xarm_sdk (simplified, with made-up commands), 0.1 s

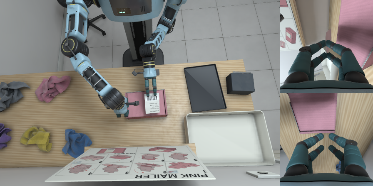R 588 -73 961, 0 0 -100, 100 1 0, 11, tips 19 -14 131, 19 14 131, -19 14 131, -19 -14 131. L 518 75 975, 92 3 -38, -38 -1 -92, 0, tips 19 4 130, 19 -6 131, -19 -4 129, -19 7 129. Base. Camera 745 79 1793, -27 -8 -96, 3 100 -9
right.set_servo_cartesian([588.4, -73.0, 960.5, 179.9, -0.1, 90.6])
right.set_gripper_position(85)
right.move_thumb(18.6, -13.8, 130.9)
right.move_index(18.6, 13.5, 131.0)
right.move_middle(-18.6, 13.5, 131.0)
right.move_ring(-18.6, -13.8, 131.0)
left.set_servo_cartesian([517.9, 74.7, 975.1, -112.4, 0.1, -88.2])
left.set_gripper_position(0)
left.move_thumb(19.0, 4.0, 130.2)
left.move_index(18.6, -6.1, 130.9)
left.move_middle(-18.6, -3.7, 129.5)
left.move_ring(-18.6, 6.8, 129.4)
base.move(0.0, 0.0, 0.0)

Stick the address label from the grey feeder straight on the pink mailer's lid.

right.set_servo_cartesian([588.2, -73.1, 960.7, 179.9, -0.1, 90.7])
right.set_gripper_position(88)
right.move_thumb(18.6, -14.2, 131.0)
right.move_index(18.6, 13.8, 131.0)
right.move_middle(-18.6, 14.2, 131.1)
right.move_ring(-18.6, -13.9, 131.2)
left.set_servo_cartesian([516.7, 25.4, 966.7, -112.4, 0.0, -88.5])
left.move_thumb(18.9, -14.9, 118.8)
left.move_index(18.6, 23.9, 110.0)
left.move_middle(-18.6, 20.3, 113.5)
left.move_ring(-18.6, -18.3, 112.8)
